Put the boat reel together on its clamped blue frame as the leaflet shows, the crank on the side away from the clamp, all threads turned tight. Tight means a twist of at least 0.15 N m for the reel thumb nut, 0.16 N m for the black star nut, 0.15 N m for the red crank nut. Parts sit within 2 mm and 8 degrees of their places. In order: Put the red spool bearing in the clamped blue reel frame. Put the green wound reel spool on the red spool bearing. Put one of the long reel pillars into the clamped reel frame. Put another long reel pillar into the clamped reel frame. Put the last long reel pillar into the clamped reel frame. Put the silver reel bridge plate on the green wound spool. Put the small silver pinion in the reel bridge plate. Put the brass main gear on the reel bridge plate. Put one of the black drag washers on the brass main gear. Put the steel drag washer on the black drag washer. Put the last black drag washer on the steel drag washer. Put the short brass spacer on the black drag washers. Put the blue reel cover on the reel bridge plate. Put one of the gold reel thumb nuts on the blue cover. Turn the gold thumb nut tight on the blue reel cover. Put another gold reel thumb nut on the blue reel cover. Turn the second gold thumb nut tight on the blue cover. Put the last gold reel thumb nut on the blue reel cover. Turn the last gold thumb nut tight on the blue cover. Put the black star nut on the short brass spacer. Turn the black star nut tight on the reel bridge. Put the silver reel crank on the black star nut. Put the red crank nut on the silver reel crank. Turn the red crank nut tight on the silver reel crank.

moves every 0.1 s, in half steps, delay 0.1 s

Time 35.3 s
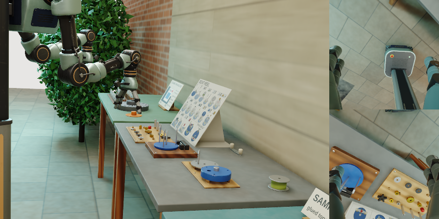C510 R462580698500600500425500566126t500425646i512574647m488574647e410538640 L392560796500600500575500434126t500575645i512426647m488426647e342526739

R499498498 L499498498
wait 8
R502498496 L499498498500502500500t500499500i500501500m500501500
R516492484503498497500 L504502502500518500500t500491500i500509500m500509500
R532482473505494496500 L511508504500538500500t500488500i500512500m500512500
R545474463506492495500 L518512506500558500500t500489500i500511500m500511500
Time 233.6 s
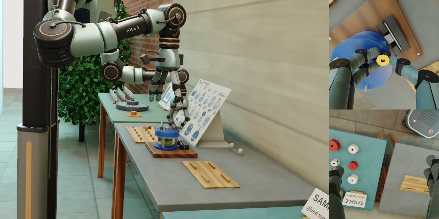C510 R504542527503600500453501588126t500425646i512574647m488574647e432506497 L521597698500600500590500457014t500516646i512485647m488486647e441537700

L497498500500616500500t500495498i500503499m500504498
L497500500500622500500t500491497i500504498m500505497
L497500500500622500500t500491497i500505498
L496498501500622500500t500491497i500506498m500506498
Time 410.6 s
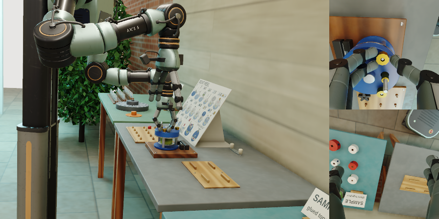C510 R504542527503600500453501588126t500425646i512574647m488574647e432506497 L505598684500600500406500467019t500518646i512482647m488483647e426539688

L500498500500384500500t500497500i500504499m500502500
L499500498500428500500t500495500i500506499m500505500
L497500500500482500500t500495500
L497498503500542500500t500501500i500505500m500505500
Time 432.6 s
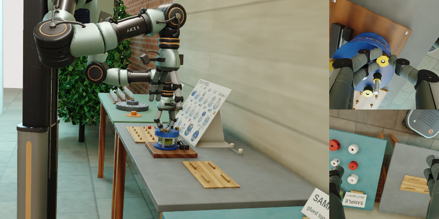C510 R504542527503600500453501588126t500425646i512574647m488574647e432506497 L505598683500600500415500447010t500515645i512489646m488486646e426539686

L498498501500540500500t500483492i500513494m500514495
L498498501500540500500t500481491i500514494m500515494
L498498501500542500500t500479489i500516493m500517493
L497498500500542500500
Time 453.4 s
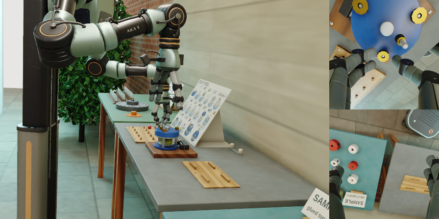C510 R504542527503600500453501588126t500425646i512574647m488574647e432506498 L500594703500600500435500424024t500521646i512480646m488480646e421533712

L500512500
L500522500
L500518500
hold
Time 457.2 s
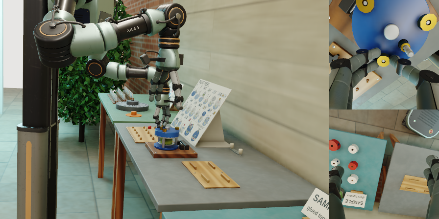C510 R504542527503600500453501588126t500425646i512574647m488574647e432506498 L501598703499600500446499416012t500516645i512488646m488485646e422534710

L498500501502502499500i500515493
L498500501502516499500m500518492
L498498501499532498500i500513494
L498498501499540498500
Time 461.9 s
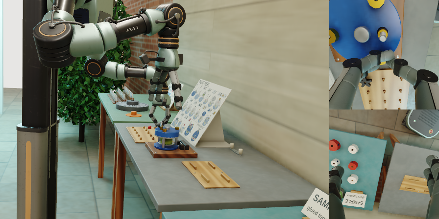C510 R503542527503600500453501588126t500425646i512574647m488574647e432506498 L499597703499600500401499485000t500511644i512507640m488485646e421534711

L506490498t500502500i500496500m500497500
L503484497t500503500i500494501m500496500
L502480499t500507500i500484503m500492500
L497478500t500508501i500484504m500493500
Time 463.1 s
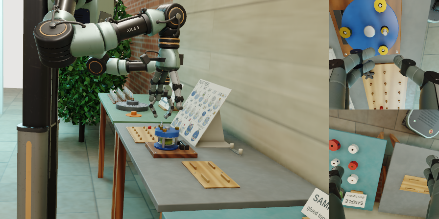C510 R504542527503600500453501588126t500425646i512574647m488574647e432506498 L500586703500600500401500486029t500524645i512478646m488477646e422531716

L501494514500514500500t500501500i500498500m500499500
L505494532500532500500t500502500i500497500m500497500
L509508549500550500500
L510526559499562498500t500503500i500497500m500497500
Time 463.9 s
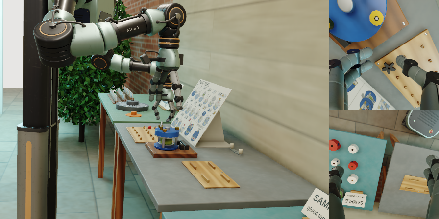C510 R504542527503600500453501588126t500425646i512574647m488574647e432506497 L504594720499600500411500546038t500528645i512473646m488473646e425526726

L511544564502568499500
L512546565502568499500t500503500i500497500m500497500
L511546564500568500500
L510542559499564498500t500502500i500498500
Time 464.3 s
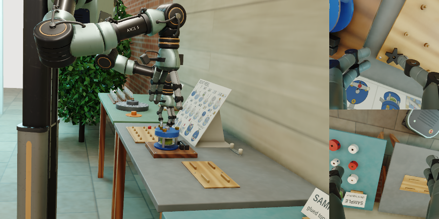C510 R504542527503600500453501588126t500425646i512574647m488574647e432506497 L507604734500600500443500582044t500531645i512470646m488470646e429524728

L509534549500554497500
L505524535502538499500
L501512517502522499500
L499502506
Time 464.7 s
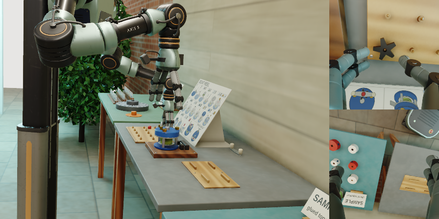C510 R504542527503600500453501588126t500425646i512574647m488574647e432506497 L508611743500600500474500597046t500532645i512469646m488469646e435524728

hold
hold
L497520500
L497542500
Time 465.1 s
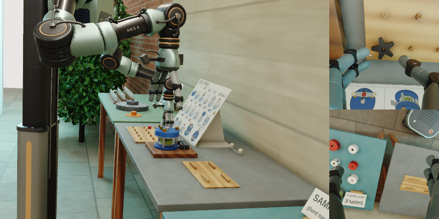C510 R504542527503600500453501588126t500425646i512574647m488574647e432506497 L509611743500600500475500597046t500532645i512469646m488469646e435524728

L496552498
L499542498500500500500
L497524500
L499508498
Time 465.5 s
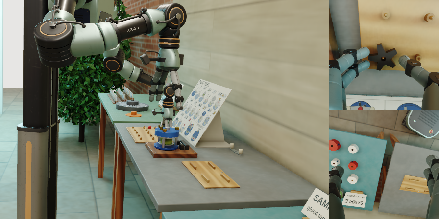C510 R504542527503600500453501588126t500425646i512574647m488574647e432506497 L508621743500600500475500597046t500532645i512469646m488469646e439527724

hold
hold
Lt500496500i500504500m500503500
Lt500495500m500504500
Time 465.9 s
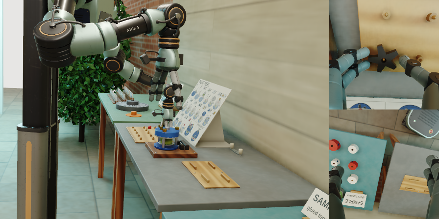C510 R504542527503600500453501588126t500425646i512574647m488574647e432506497 L508621743500600500475500597046t500532645i512469646m488469646e440527723

Li500504500
Lt500495500i500504500m500504500
Lt500495500i500504500m500504500
Lt500495500i500504500m500504500
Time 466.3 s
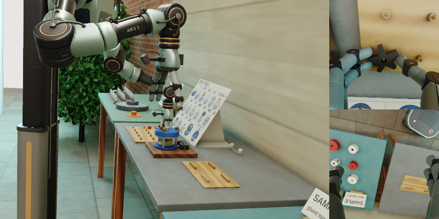C510 R504542527503600500453501588126t500425646i512574647m488574647e432506497 L508621743500600500475500597036t500527645i512474646m488474646e440527723

Lt500495500i500504500m500504500
Lt500495500i500504500m500504500
Lt500495500i500504500m500504500
Lt500501500i500504500m500504500
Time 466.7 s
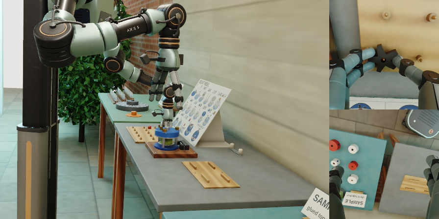C510 R504542527503600500453501588126t500425646i512574647m488574647e432506497 L508621743500600500475500597026t500521645i512478646m488478646e440527723

Li500504500m500504500
Li500505500m500504500
Li500505500m500504500
Li500505500m500505500
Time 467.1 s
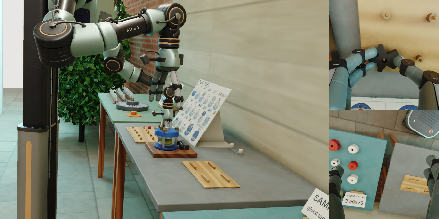C510 R504542527503600500453501588126t500425646i512574647m488574647e432506497 L508621743500600500475500597025t500523646i512482647m488481646e440527723

Li500505500m500505500
Li500506500m500505500
Li500506500m500506500
Li500507500m500506500
Li500503499m500507499
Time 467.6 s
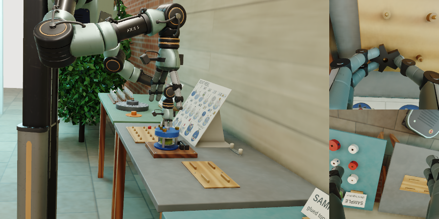C510 R504542527503600500453501588126t500425646i512574647m488574647e432506497 L508621743500600500475500597022t500524646i512485648m488485647e440527723

Lt500499500m500508499
Lt500496499i500506498m500504498
Lt500492497i500508497m500506497
Lt500489496i500510496m500508496
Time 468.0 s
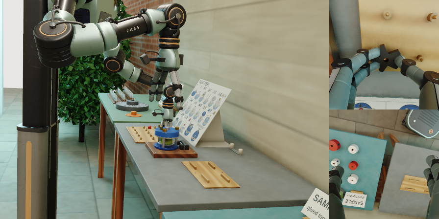C510 R504542527503600500453501588126t500425646i512574647m488574647e432506497 L508621742500600500475500597021t500525646i512486648m488487648e440527723

hold
hold
L497484503t500491498
L497466500
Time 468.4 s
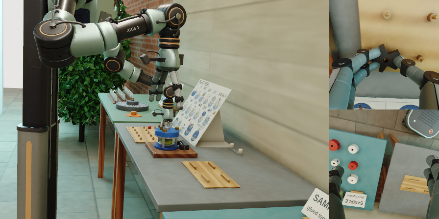C510 R504542527503600500453501588126t500425646i512574647m488574647e432506497 L508621742500600500475500597019t500523645i512487647m488487647e440527723

L498446478500504500500
L498434450500506500500
L497426430500508500500
L499424420500508500500
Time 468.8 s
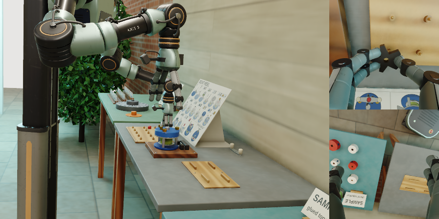C510 R504542527503600500453501588126t500425646i512574647m488574647e432506497 L508612738500600500478500597020t500524646i512487647m488487647e434526726

L501424413498510501500
L500424412498510501500
L499430408498510501500
L496442404500510500500
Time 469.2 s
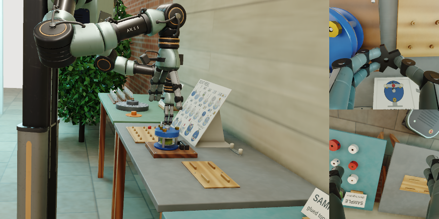C510 R504542527503600500453501588126t500425646i512574647m488574647e432506498 L508596721500600500484500599020t500524646i512488647m488487647e429527724

L499454398500512500500
L498466400500512500500
L499482418498510501500
L497494443498506501500
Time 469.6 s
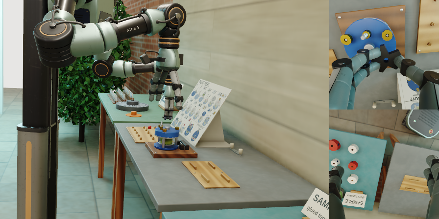C510 R504542527503600500453501588126t500425646i512574647m488574647e432506498 L508586700500600500492500600020t500524646i512488647m488487647e429535709

L497500471
hold
L500500503
Lt500490497i500508498
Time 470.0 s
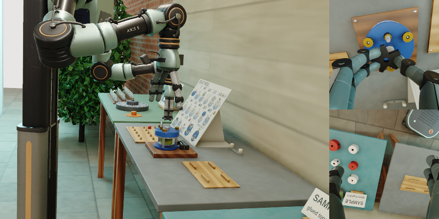C510 R504542527503600500453501588126t500425646i512574647m488574647e432506497 L508585692500600500495500600020t500524646i512488647m488487647e429537700

hold
hold
hold
L498500501
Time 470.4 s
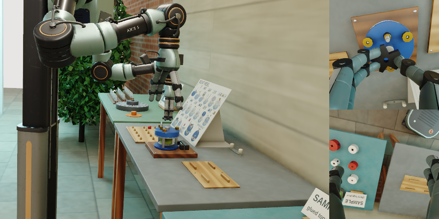C510 R504542527503600500453501588126t500425646i512574647m488574647e432506497 L508586692500600500495500600020t500524646i512487648m488487647e430537700

hold
L498500501
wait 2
L484504500
L472508500500500503500
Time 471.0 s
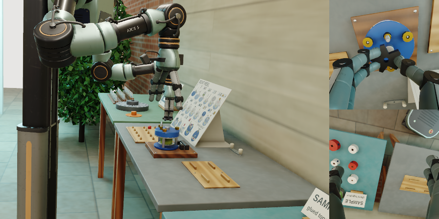C510 R504542527503600500453501588126t500425646i512574647m488574647e432506497 L508586692500600500495500600020t500524646i512487648m488487647e430538699

L464510504498500504500
L468508503498500504500
L478506502
L493502501
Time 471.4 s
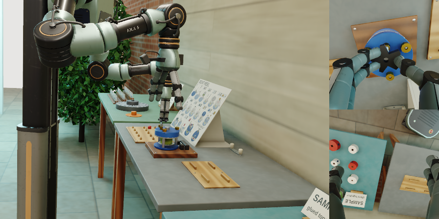C510 R504542527503600500453501588126t500425646i512574647m488574647e432506497 L502588693498600499495501600020t500524646i512487648m488487647e425537701

L498506501
L498512501
L498510501
hold
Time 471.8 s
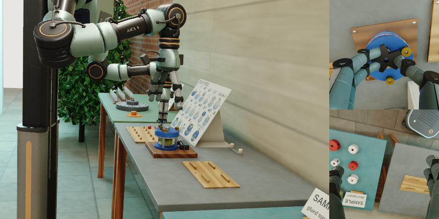C510 R504542527503600500453501588126t500425646i512574647m488574647e432506498 L502590692497600499495501600020t500524646i512487648m488487647e424537700

hold
hold
L497512500
L497524500
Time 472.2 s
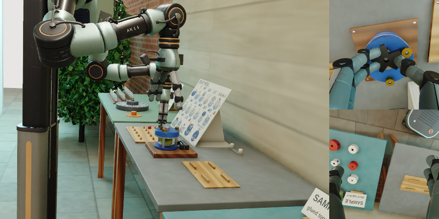C510 R504542527503600500453501588126t500425646i512574647m488574647e432506497 L502590693497600499495501600020t500524646i512487648m488487647e424537700

hold
L498506501
hold
hold
L497500500500548500500t500488496i500509496
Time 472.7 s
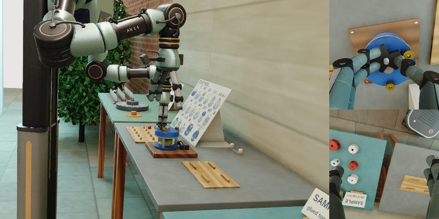C510 R504542527503600500453501588126t500425646i512574647m488574647e432506498 L502593693497600499495501600019t500524646i512488648m488487647e424537699

L496500501500594500500t500487495m500508497
L496500501500618500500i500510496
L496500501500618500500
L494500502500618500500t500488496
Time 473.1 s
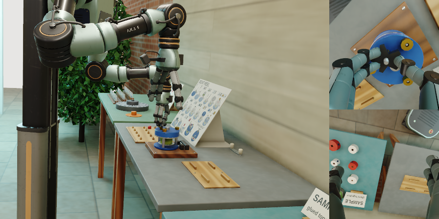C510 R504542527503600500453501588126t500425646i512574647m488574647e432506498 L501593693497600501555501583019t500524645i512488647m488487647e424537698

L495498504500616500500t500489497i500509497
L497498503500586500500t500495499i500504499m500503499
L496500501500538500500t500501500i500499500m500499500
Lt500502500i500498500m500498500
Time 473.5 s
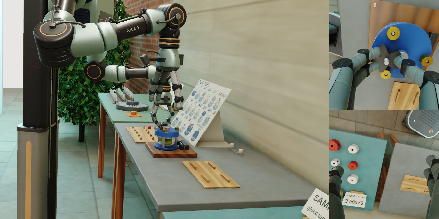C510 R504542527503600500453501588126t500425646i512574647m488574647e432506498 L501593693498600503595501530020t500524646i512487648m488487647e423538698

L496500501499502498500t500503500i500497500m500497500
L496500501t500503500i500495500m500495500
L494500499497500500500t500509500i500484500m500483500
Lt500513500i500481499m500480500
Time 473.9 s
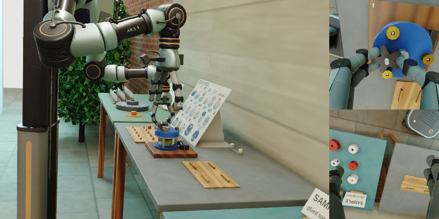C510 R504542527503600500453501588126t500425646i512574647m488574647e432506498 L501594693499600502596501528026t500528646i512484647m488485647e422537698

L496498501499500498500i500480498m500482499
L496498501497500497500t500503500i500492499m500493500
L496500501t500497500i500499500m500499500
L498500488499488498500t500493500
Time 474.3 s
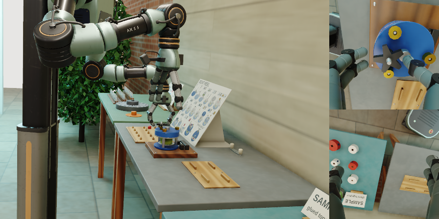C510 R504542527503600500453501588126t500425646i512574647m488574647e432506497 L500594693500600500596500529055t500538646i512466646m488467646e421537699

L499498470500474500500m500502500
L495498460500464500500
L488498458500462500500i500501500
L479498465500462500500t500497500
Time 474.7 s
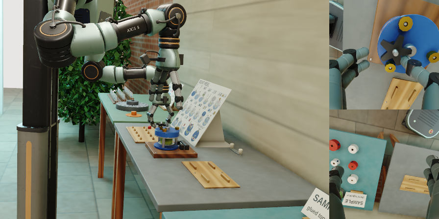C510 R504542527503600500453501588126t500425646i512574647m488574647e432506498 L500594687500600500589500546049t500534646i512468647m488468647e420538693

L472498476500462500500
L468500490500462500500t500496499
L469500500500462500500t500496499
L473500512500462500500t500496499
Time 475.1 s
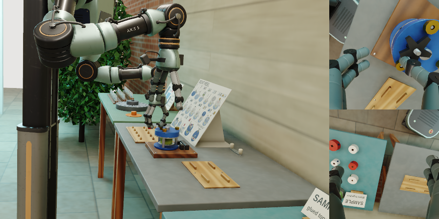C510 R504542527503600500453501588126t500425646i512574647m488574647e432506497 L495594682500600500573500568047t500532646i512469647m488469647e416538686

L481500521500462500500
L492502528500462500500
L501500533500462500500t500501500
L514500533500462500500t500503501
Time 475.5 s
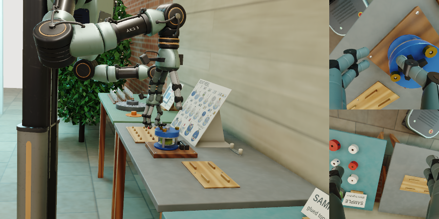C510 R503542527503600500453501588126t500425646i512574647m488574647e432506498 L492594686500600500552500585042t500528645i512469647m488469647e412537691

L525500531500462500500t500504501
L535500523499462498500t500505501
L543498514499462498500t500506501
L545498502500464500500t500505501
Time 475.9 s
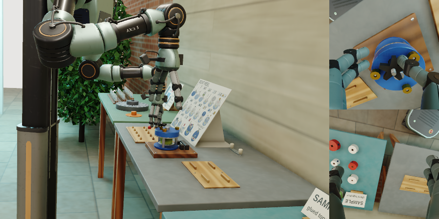C510 R503542527503600500453501588126t500425646i512574647m488574647e432506498 L497594691500600500527500596044t500530645i512469647m488469647e417537698

L543498493500464500500t500504501
L540498483499464498500t500502500
L532498476499464498500
L521498469500462500500t500499499
